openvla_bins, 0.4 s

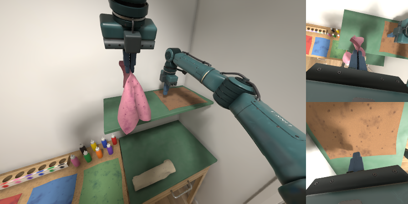R 73 -56 608, -11 80 59, 37 58 -72, 0. L -71 -102 307, -19 53 83, 94 -15 31, 2. Base. Head -12 30. Camera 1460, 0 -87 -50

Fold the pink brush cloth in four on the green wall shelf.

128 128 128 128 128 128 1 130 129 127 130 126 124 7 128 128 128 128 128
